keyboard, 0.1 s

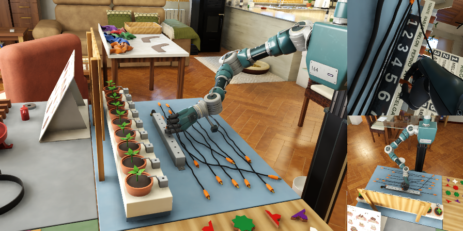R -6 560 1072, -88 42 23, -26 -1 -97, 0, tips 16 36 106, 18 56 109, 6 46 63, -10 43 56, -22 42 51. Base. Camera 1414, 2 42 91, 100 -5 0

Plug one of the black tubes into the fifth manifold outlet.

> a1 r2 s1 thumb -1 -11 5 index -2 11 5 middle 0 0 4 ring 0 -2 3 little 0 -1 2
